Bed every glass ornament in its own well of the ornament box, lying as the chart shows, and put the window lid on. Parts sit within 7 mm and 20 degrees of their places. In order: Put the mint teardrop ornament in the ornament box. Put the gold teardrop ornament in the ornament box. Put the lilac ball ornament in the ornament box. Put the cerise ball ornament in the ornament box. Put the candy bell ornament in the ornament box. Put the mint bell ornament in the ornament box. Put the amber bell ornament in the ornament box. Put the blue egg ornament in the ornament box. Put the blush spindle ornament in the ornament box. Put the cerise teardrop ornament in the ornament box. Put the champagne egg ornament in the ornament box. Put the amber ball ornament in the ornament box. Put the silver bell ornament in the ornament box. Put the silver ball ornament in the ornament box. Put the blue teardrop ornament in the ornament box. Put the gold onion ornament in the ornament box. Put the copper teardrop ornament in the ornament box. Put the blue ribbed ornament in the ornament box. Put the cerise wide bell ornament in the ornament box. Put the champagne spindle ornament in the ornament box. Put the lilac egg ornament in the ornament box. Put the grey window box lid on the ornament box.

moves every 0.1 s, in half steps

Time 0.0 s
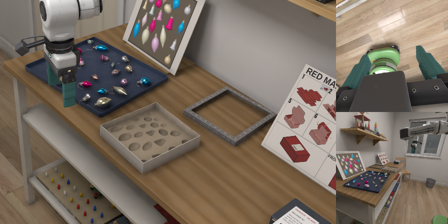C536 R447687526500600500550500413094e414639601

hold
B501500500
B504500502
R500500500 B508499503
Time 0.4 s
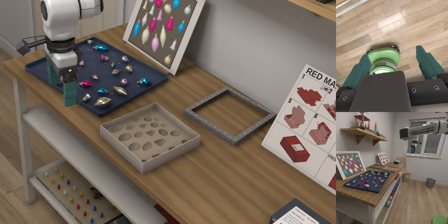C536 R447687527500600500550500414094e414639602

B512499504
B516499506
B520499508
B524499509
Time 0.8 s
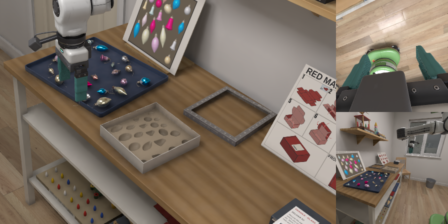C536 R454687534500600500552500415094e418639607

B527499510
B529498511
B532498511
B534498512
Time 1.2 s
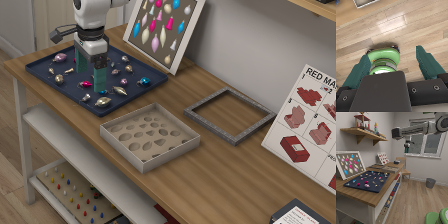C536 R464687546500600500555500416094e426639618

B536498513
B537498514
B538498514
B538498514
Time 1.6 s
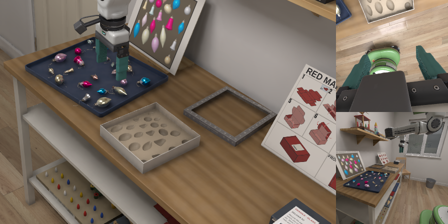C536 R477687562500600500558500419094e435639631

B538498514
B538498514
B537498514
B536499514
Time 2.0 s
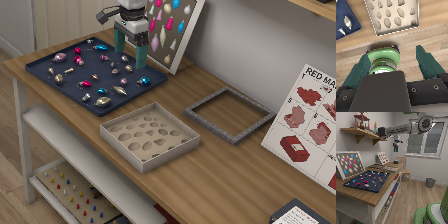C536 R488687578500600500562500421094e444639646

B534499513
B531498511
B528498510
B526499510
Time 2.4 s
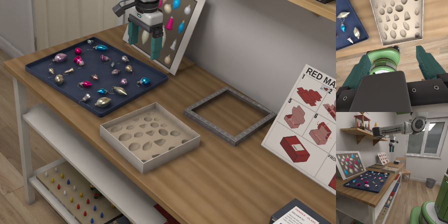C536 R497687591500600500564500423094e451639658

B523499509
B519499507
B515499506
B512499504
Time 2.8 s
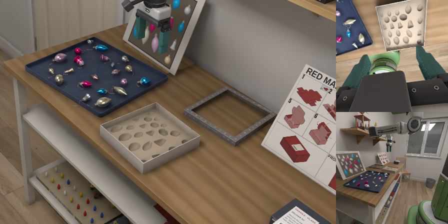C536 R502687600500600500566500425094e455639666

B508499503
hold
hold
hold
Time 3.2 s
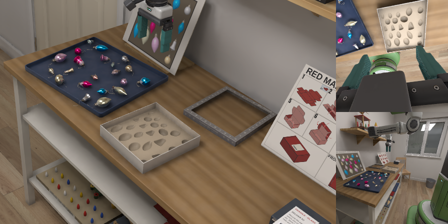C536 R503687601500600500566500425094e456639668

hold
R495514512500496500460
R489534526500492500460
R478562550500486500460
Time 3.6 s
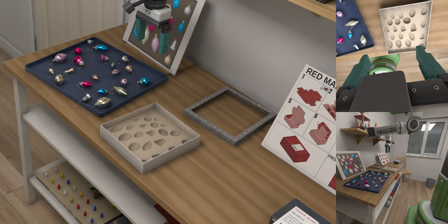C536 R502692605500600500569500428094e453641669

R470582571500482500500
R462592589500476500500e403546539
R460592596500474500460e396542535
R457586601500472500460e390538530
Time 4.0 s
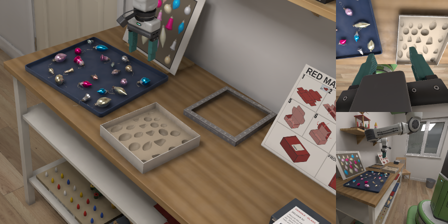C536 R494711623500600500581500441064e435651677

R455582606500470500460e392536522
R452574613502470499462e392528515
R451566615500470500500e397522510
R450556620500468500500e404516504
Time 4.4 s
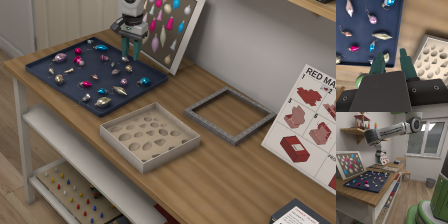C536 R484727647500600499592500460028e412657681

R449550622500466500500e411514500
R449542624502466499500e418510496
R447538625502466499500e428508493
R449542622500466500500e443508491
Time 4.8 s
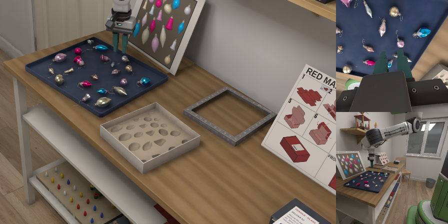C536 R474736674500600500599500484022e394660680

R453550615500468500500e460514490
R464560589502476499500
R475564559502484499500
R487554528500492500500
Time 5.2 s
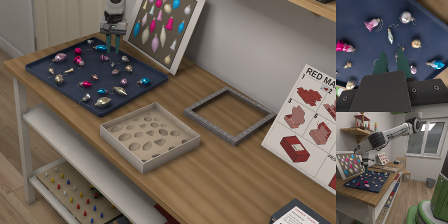C536 R467749691500600500600500500022e389665678

R496536509
R500518500
hold
hold
hold
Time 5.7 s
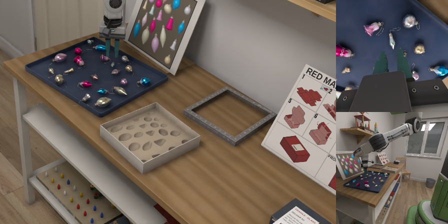C536 R467752691500600500600500500022e389667676

hold
hold
R502498499
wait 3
R499516498
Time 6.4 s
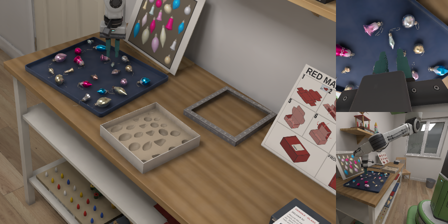C536 R467752691500600500600500500022e390667676

R501534498
R501550498501502502500e516518491
R500554500502502501497e518520491
R500544500e512518490
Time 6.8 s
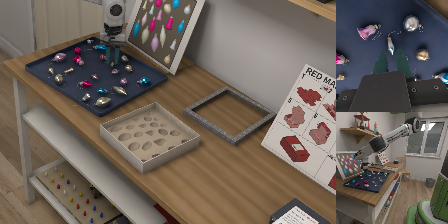C536 R467761691500600500600500499022e392671675

R500528500
R500512500
R500504500500500500496
R500498500500500500497
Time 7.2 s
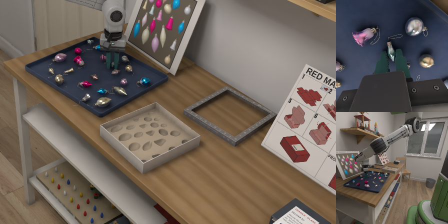C536 R467765691500600501600500499018e393673674

hold
R500498500500500500497
hold
hold
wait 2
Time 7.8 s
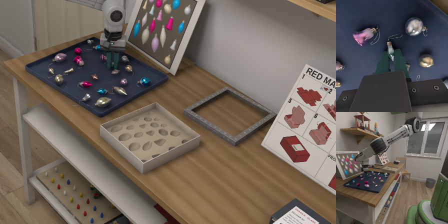C536 R467765691500600500600500499014e393673674

R499468498
R501438496
R508426485500504500500e486464518
R519434464500510500500e498466517
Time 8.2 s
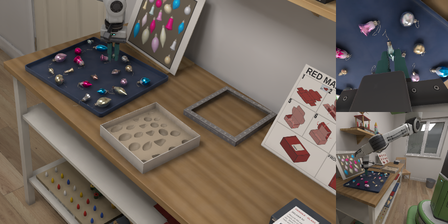C536 R468753688500600501600500497014e391668676

R537452430500520500500e516480512
R549472399498530501500e537494506
R557490383498534501500e554506502
R558496380500534500500e566508498
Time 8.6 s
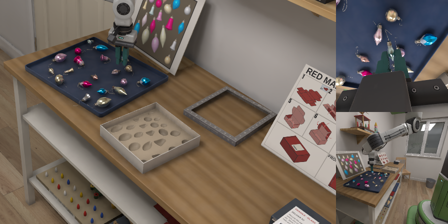C536 R478748668500600500597500477014e398666678

R559500378500534500500e575512494
R560500380500534500500e582514488
R560500380498534501500e588514482
R558500380498534501500e593512476
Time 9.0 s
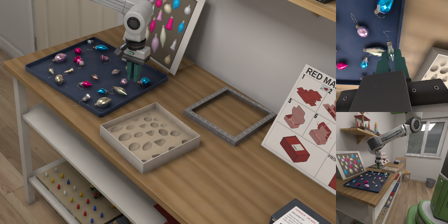C536 R491748642500600500588500453014e415669675

R558500380500534500500e598512471
R559500382499532498500e598512463
R552504396500530500500e588512459
R542508414500524500500e574510461
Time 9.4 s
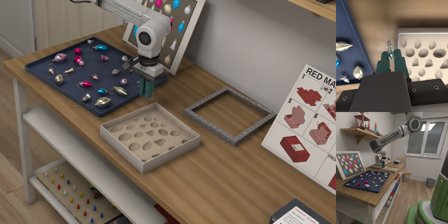C536 R502749619499600500575501434014e435671667

R528512443500516500500
R514514469499510498500
R505510488
hold
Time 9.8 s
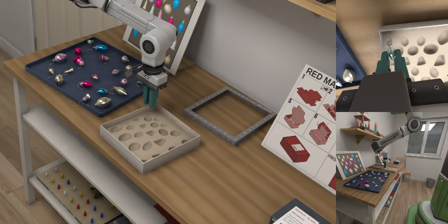C536 R505751613500600500571500430014e442673663

hold
R500498500
hold
R500506500
R502518499
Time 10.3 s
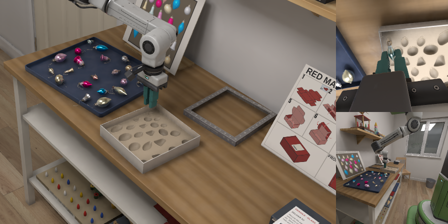C536 R505752613500600500571500430014e442673663

R499532498
R498540499500502500500
R496540501
R501528502
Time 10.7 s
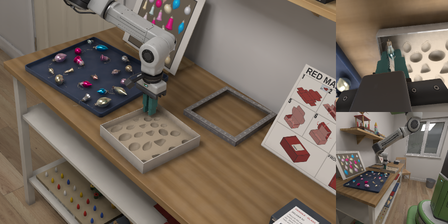C536 R505760613500600500571500429014e441677660

R500516500500500500504
hold
hold
hold
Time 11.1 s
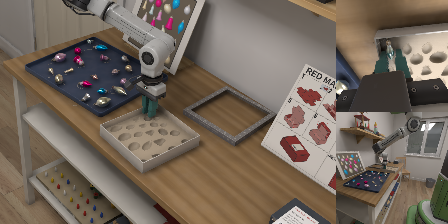C536 R505761613500600500571500429018e441678660

hold
hold
hold
hold
